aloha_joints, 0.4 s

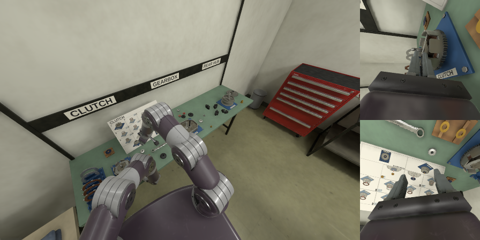R joints -15 50 13 89 -18 1 -7, 583 -48 170, 44 11 -89, -60 78 -20, 69. L joints -39 76 36 68 81 -78 89, 478 128 76, 73 65 -20, -16 -12 -98, 10. Torso joints 830. Base. Camera 15 -38 899, 61 -32 -72, -47 -88 0
[-0.683, 1.327, 0.625, 1.179, 1.413, -1.368, 1.547, 0.10, -0.267, 0.866, 0.220, 1.557, -0.308, 0.022, -0.130, 0.73, 0.830, 0.000, 0.000, 0.000]

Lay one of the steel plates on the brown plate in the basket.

[-0.737, 1.307, 0.635, 1.198, 1.464, -1.370, 1.557, 0.10, -0.267, 0.866, 0.220, 1.557, -0.308, 0.022, -0.129, 0.73, 0.830, 0.000, 0.000, 0.000]
